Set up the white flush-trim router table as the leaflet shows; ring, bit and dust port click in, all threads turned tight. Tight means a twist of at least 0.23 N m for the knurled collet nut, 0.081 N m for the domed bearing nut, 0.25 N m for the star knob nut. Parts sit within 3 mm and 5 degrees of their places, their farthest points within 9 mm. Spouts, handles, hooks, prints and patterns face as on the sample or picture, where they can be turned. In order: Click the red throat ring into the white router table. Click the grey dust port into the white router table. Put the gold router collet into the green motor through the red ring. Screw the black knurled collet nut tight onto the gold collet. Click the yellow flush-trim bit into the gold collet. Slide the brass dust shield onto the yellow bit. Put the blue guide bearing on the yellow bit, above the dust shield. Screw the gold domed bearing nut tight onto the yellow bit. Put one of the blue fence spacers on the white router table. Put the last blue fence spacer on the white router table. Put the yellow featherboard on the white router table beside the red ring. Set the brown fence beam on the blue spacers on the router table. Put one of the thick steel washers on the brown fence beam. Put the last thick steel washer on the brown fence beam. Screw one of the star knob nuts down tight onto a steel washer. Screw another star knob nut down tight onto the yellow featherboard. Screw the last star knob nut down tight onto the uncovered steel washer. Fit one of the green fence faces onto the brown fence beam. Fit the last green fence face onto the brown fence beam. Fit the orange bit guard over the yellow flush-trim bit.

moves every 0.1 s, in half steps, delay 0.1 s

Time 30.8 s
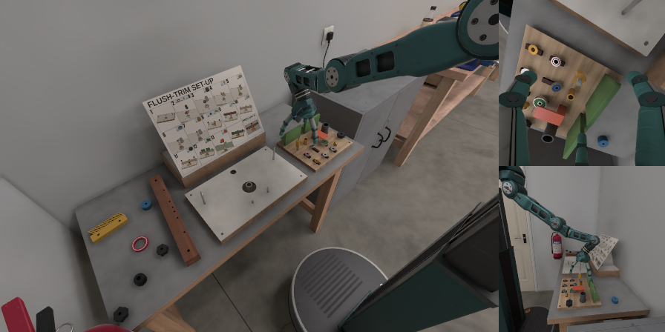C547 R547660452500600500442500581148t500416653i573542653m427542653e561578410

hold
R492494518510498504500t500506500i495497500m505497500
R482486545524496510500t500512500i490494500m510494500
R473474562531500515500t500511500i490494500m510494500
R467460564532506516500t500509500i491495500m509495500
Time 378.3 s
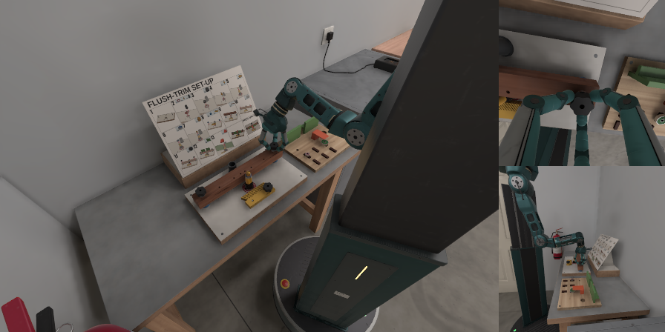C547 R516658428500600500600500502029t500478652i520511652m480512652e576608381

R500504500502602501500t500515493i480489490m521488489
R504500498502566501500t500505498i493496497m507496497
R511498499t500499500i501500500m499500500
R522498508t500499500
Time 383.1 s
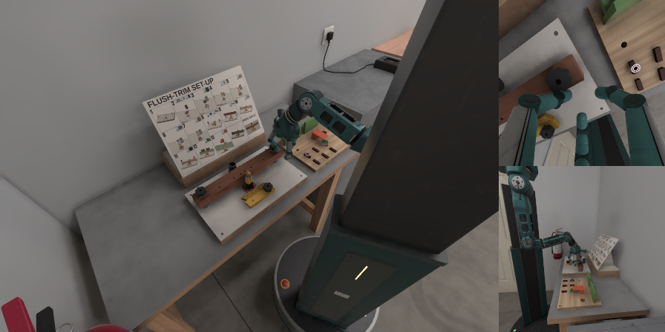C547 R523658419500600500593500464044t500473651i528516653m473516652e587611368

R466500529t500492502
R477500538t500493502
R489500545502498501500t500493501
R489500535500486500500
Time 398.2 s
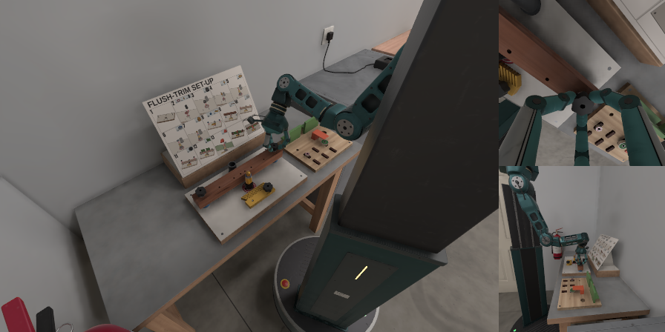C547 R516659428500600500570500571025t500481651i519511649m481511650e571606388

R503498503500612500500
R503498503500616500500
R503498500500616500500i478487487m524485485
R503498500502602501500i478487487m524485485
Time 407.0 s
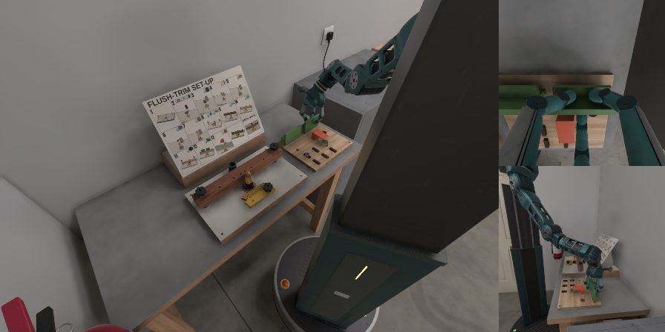C547 R565667483500600500599500515021t500483653i517510652m483510652e586590423

Rt500506500i496498500m504498500
Rt500506500i496498500m504498500
Rt500500499i496498500m500500499
Ri496498500m500500499
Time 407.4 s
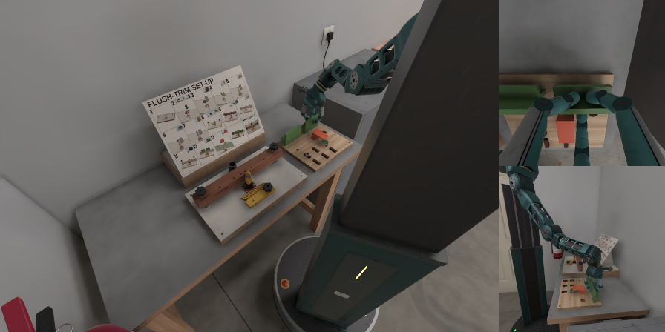C547 R565667483500600500599500515015t500486653i514508653m484509653e586590423

Ri496497500
Ri495497500
Ri495497500
Rt500499500i494497499
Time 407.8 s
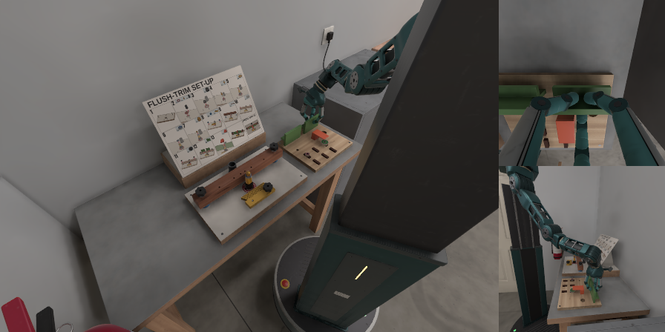C547 R565667483500600500599500515014t500485652i510506654m483510653e586590423

Ri493496499
Rt500503499i494496496m505497498
Rt500509496i487493491m512493494
Rt500514493i481489486m519489489
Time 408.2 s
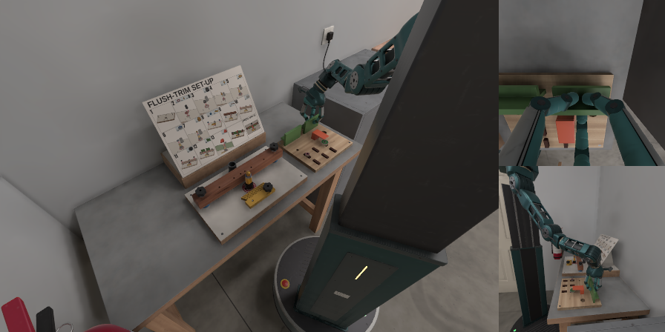C547 R566667483500600500599500515010t500488651i507504653m484509652e586590423

Ri481489487m519489489
Rt500509495m519489489
hold
hold
R500482500t500508496
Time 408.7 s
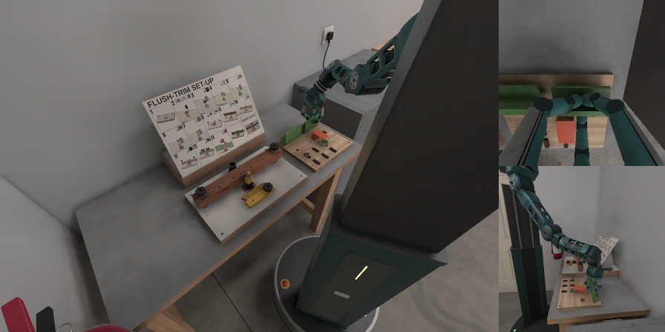C547 R566667483500600500599500515006t500492649i506504652m484509652e586590423

R500464500
R498442499
R495426493
R486412486
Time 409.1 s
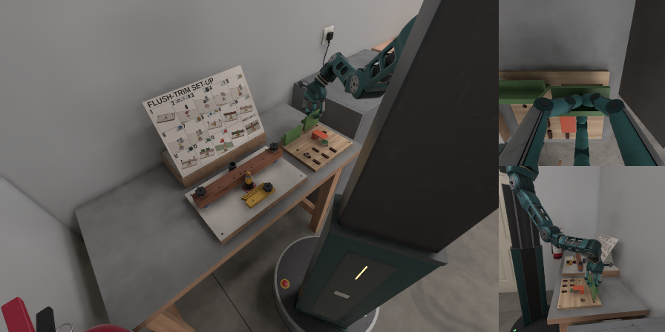C547 R565656483500600501599500515006t500492649i506504652m484509652e586592419

R475410474498500499500
R458420457
R442438442
R429454429498500499500
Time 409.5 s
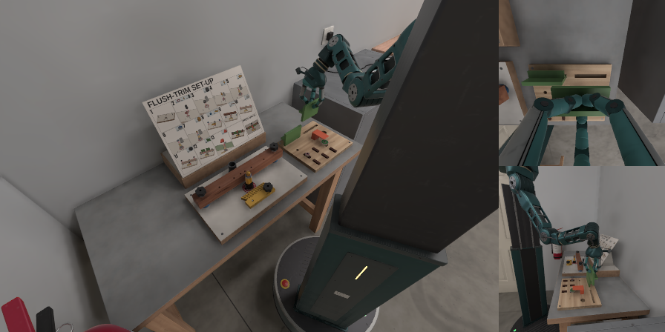C547 R557640474500600500599500515006t500492649i506504652m484509652e582597413

R427466425
R427472422
R426474423497500500500
R426474423
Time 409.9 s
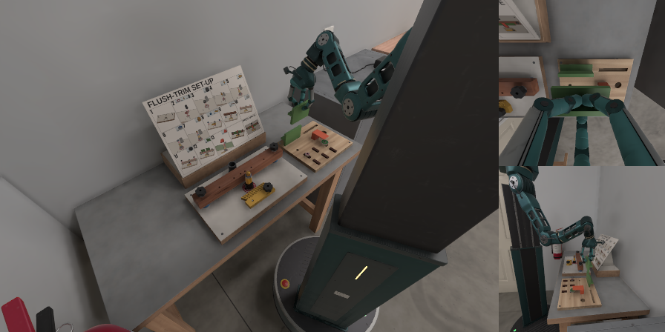C547 R539632456501600499599499515006t500492649i506504652m484509652e577601403

R427474425497500500500
R426478423498500499500
R424482422498500499500
R424490422497500500500
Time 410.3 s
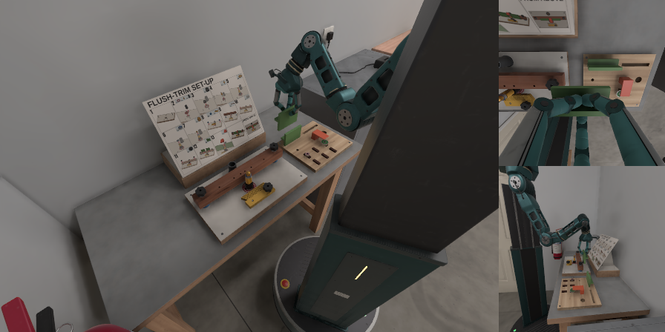C547 R525628442502600499599498515006t500492649i506504652m484509652e571603396

R424496422497500500500
R424502422
R424506422498500499500
R426510421
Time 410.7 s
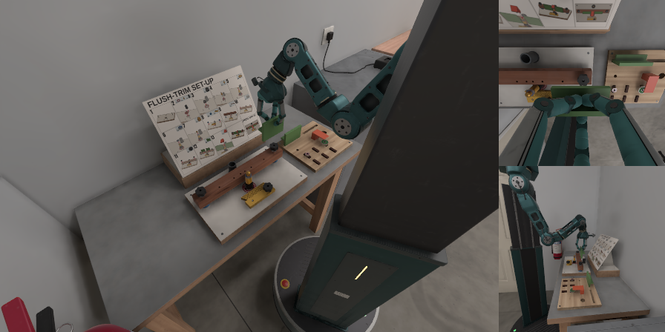C547 R507629423503600498599497515006t500492649i506504652m484509652e565604389

R423508421497500500500
R424508422
R424508422
R426510421
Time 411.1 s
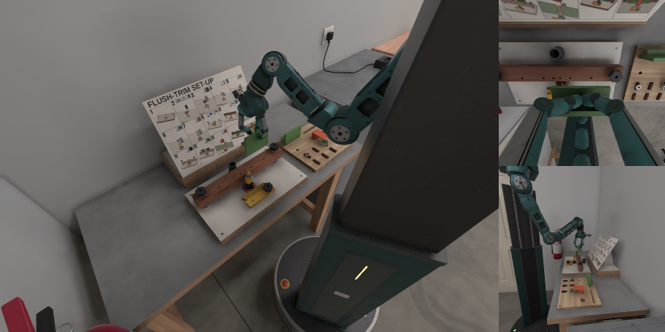C547 R493631408504600497599497515006t500492649i506504652m484509652e559604383

R426512421498500499500
R424514422
R426518426
R440534438499500502500
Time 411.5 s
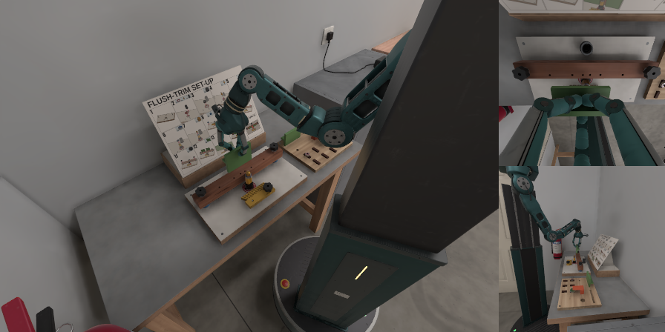C547 R476635390505600496599496515006t500492649i506504652m484509652e550601378

R456550453
R478552474
R492542491
R500524500
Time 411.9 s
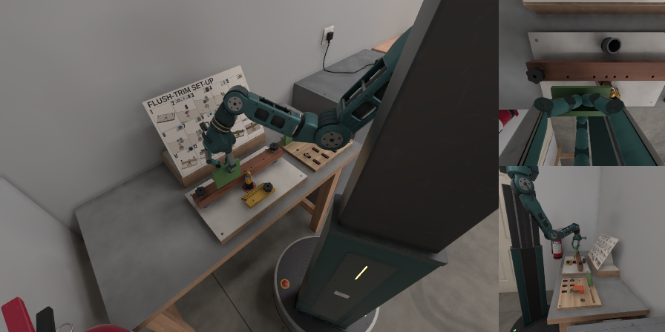C547 R471644385505600496599496515006t500492649i506504652m484509652e548600376

hold
hold
hold
R504508498502500501500
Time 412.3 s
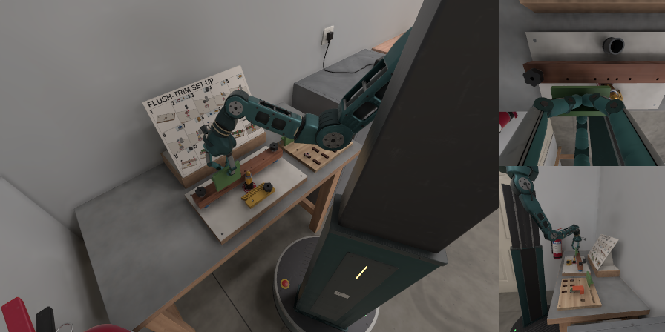C547 R471645385504600496599496515006t500492649i506504652m484509652e549600376

R505518497503500503500
R504526498503500503500
R503528500
R499526502
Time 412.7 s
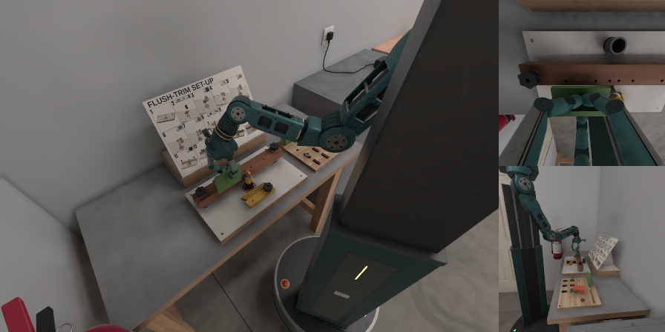C547 R472650385503600497599498515006t500492649i506504652m484509652e551602375

R497522503
R496516505
R499514502
R500512500
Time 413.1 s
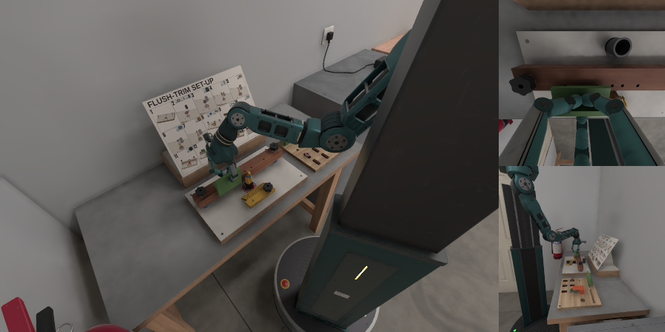C547 R471654385503600497599497515006t500492649i506504652m484509652e551602375

R501512498
R500508500
hold
hold
